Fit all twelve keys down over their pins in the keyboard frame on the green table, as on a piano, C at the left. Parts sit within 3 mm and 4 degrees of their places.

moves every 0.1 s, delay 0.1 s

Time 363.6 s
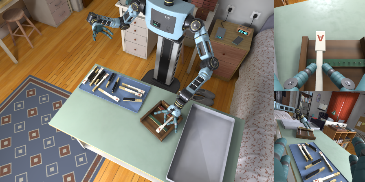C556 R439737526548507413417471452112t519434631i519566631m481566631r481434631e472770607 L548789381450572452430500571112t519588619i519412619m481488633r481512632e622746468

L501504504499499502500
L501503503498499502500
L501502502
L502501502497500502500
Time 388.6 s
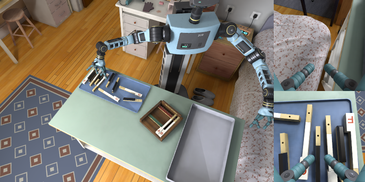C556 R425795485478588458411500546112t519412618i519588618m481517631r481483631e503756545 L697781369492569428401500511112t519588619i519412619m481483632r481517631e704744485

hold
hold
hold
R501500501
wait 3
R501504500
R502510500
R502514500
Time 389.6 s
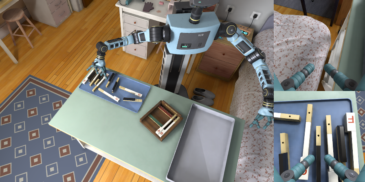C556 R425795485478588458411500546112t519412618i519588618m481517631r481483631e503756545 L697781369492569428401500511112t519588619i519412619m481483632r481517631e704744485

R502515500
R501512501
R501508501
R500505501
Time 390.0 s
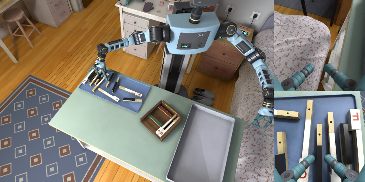C556 R426800485478588458411500546112t519412618i519588618m481517631r481483631e504758545 L697781369492569428401500511112t519588619i519412619m481483632r481517631e704744485

hold
hold
hold
hold
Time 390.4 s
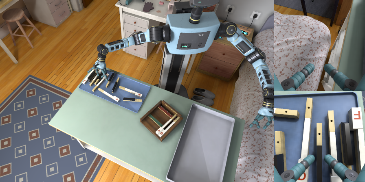C556 R426801485478588458411500546112t519412618i519588618m481517631r481483631e505758544 L697781369492569428401500511112t519588619i519412619m481483632r481517631e704744485

Rm500490499r500511499
hold
Rm500491499
Rm500492498r500508498
Rm500487496r500512496
Rm500485494r500516493
Rm500483493r500517492
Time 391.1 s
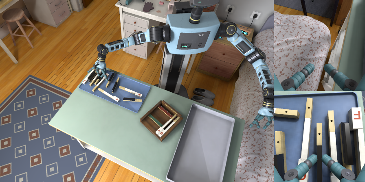C556 R426801485478588458411500546112t519412618i519588618m481510632r481490632e504758544 L697781369492569428401500511112t519588619i519412619m481483632r481517631e704744485

R500500501m500482492
Rr500517492
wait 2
R500494501
R501486500
R503470498500498500500
R508459495500495500500
R518457487500489500500
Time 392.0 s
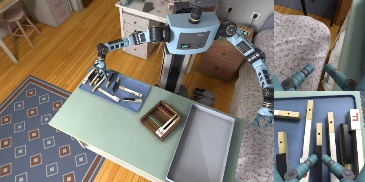C556 R426797485478588458411500546112t519412618i519588618m481510632r481490632e504757545 L697781369492569428401500511112t519588619i519412619m481483632r481517631e704744485

R529464478500482500500
R537476471500477500500
R541486468500475500500
R542494467500474499500
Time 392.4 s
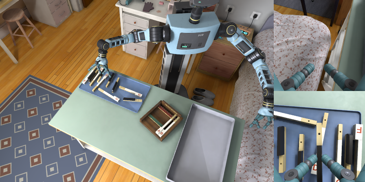C556 R434785479485588456405499531112t519412618i519588618m481510632r481490632e502754547 L697781369492569428401500511112t519588619i519412619m481483632r481517631e704744485

R543498467499474499500
R543499468499474499500
R543500468499474499500
R543500468499474499500
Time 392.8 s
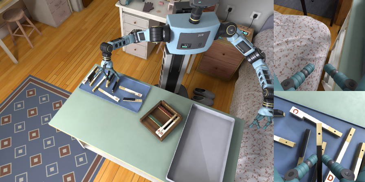C556 R448784468498588453400499504112t519412618i519588618m481510632r481490632e501754546 L697781369492569428401500511112t519588619i519412619m481483632r481517631e704744485

R543500468500474499500
R542499468500474500500
R542499469500474500500
R542500469499474500500
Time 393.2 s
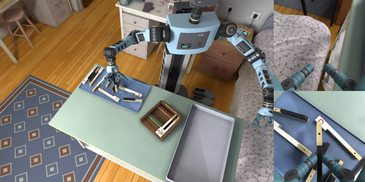C556 R462784457511589455403500475112t519412618i519588618m481510632r481490632e498754543 L697781369492569428401500511112t519588619i519412619m481483632r481517631e704744485

R542500470499474499500e480496483
R542499470499474499500
R542499470500474499500
R541499470500474500500
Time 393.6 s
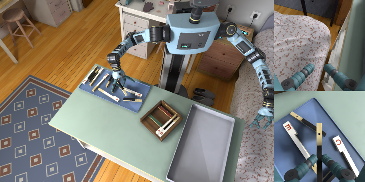C556 R476784447524588460415500448112t519412618i519588618m481510632r481490632e492753538 L697781369492569428401500511112t519588619i519412619m481483632r481517631e704744485

R541499469500474500500
R541499470499474499500
R541499469499474499500
R541499470499475499500
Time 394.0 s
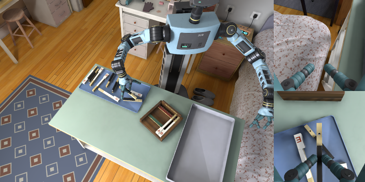C556 R490784437534589469433500425112t519412618i519588618m481510632r481490632e484752528 L697781369492569428401500511112t519588619i519412619m481483632r481517631e704744485

R541499470499475500500
R541499470500475500500
R541499470500474499500
R540499470500474499500
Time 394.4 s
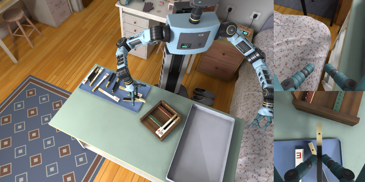C556 R504784428542588480457500410112t519412618i519588618m481510632r481490632e476749514 L697781369492569428401500511112t519588619i519412619m481483632r481517631e704744485

R540499470499475499500
R538499471499475500500
R538499470499476500500
R537499470499475500500
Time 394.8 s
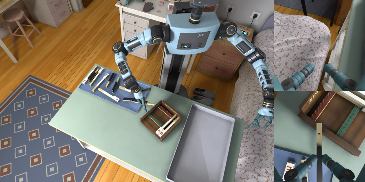C556 R518784418546588494485501401112t519412618i519588618m481510632r481490632e471742495 L697781369492569428401500511112t519588619i519412619m481483632r481517631e704744485

R539498469499475499500
R540498469499475499500
R541498470499475500500
R541498470499475500500
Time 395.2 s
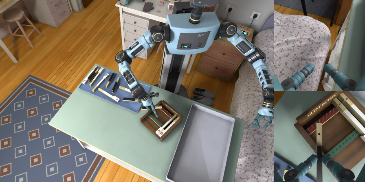C556 R530784409547588507514501401112t519412618i519588618m481510632r481490632e479746477 L697781369492569428401500511112t519588619i519412619m481483632r481517631e704744485

R540498470499474500500
R540499470499474500500
R539499471499475500500
R538500473499476500500
